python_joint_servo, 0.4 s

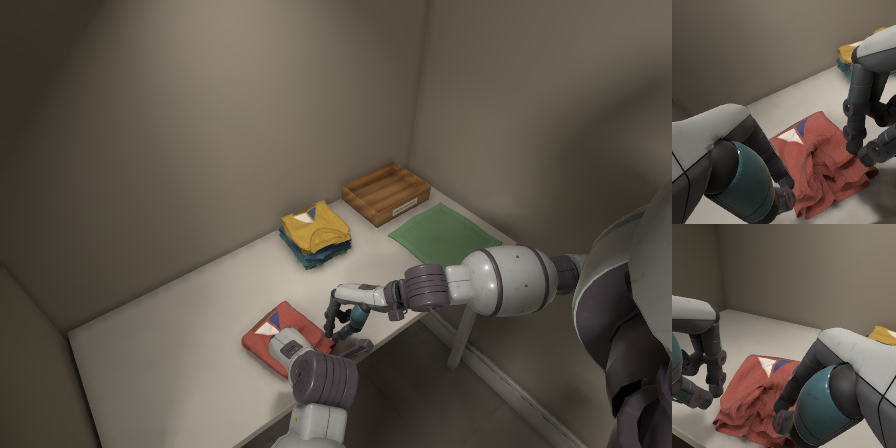R joints 3 53 -21 130 17 -44 70, 506 -199 874, 19 47 -86, 98 -15 14, 0, tips 21 49 152, 26 66 155, 9 54 85. L joints 34 21 -55 121 -1 -81 55, 524 -91 873, 10 -15 -98, -98 17 -13, 0, tips 21 -49 152, 26 -66 155, 9 -55 85. Torso joints 539. Base. Camera 192 223 1701, 43 -60 -68, -82 -57 -2
right.servo_j([0.052, 0.921, -0.364, 2.261, 0.299, -0.766, 1.218])
right.gripper.move(0.000)
right.move_thumb(0.021, 0.049, 0.152)
right.move_index(0.026, 0.066, 0.155)
right.move_middle(0.009, 0.054, 0.085)
left.servo_j([0.593, 0.369, -0.967, 2.119, -0.011, -1.412, 0.952])
left.gripper.move(0.000)
left.move_thumb(0.021, -0.049, 0.152)
left.move_index(0.026, -0.066, 0.155)
left.move_middle(0.009, -0.055, 0.085)
torso.move(0.539)
base.move(0.000, 0.000, 0.000)

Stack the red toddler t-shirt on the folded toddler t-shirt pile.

right.servo_j([0.319, 0.931, -0.479, 2.119, 0.563, -0.838, 1.123])
right.gripper.move(0.027)
right.move_thumb(0.021, 0.025, 0.153)
right.move_index(0.023, 0.091, 0.156)
right.move_middle(0.009, 0.054, 0.093)
left.servo_j([0.699, 0.292, -0.894, 1.963, 0.142, -1.466, 0.899])
left.gripper.move(0.027)
left.move_thumb(0.021, -0.025, 0.153)
left.move_index(0.022, -0.092, 0.155)
left.move_middle(0.009, -0.054, 0.093)
